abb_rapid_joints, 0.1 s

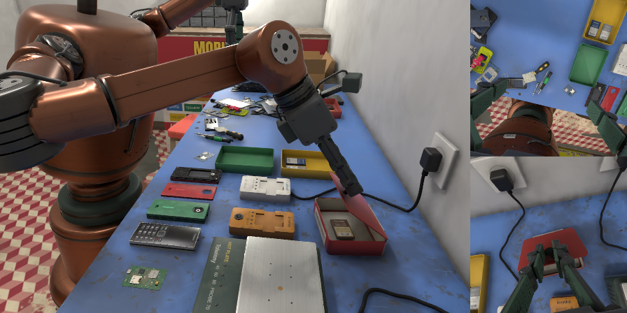R joints 63 81 -39 107 71 -69 37, 770 -411 117, 57 6 -82, 11 -99 1, 17. L joints 125 46 -66 108 121 -97 94, 510 -21 260, 0 0 -100, 0 -100 0, 138. Torso joints 200. Camera 633 -907 409, -12 88 -46, 99 14 0
T_ROB_R: MoveAbsJ [62.6,80.7,-38.5,106.9,70.6,-69.2,36.6], vmax, fine, tool0;
T_ROB_R: g_MoveTo 17.4;
T_ROB_L: MoveAbsJ [124.9,46.1,-66.2,108.5,121.4,-97.3,94.4], vmax, fine, tool0;
T_ROB_L: g_MoveTo 138.0;
Set_torso [200.0];

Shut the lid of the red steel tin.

T_ROB_R: MoveAbsJ [52.8,85.3,-37.1,114.0,63.8,-58.4,42.8], vmax, fine, tool0;
T_ROB_R: g_MoveTo 14.7;
T_ROB_L: MoveAbsJ [124.8,46.0,-66.3,108.6,121.2,-97.2,94.4], vmax, fine, tool0;
Set_torso [201.3];
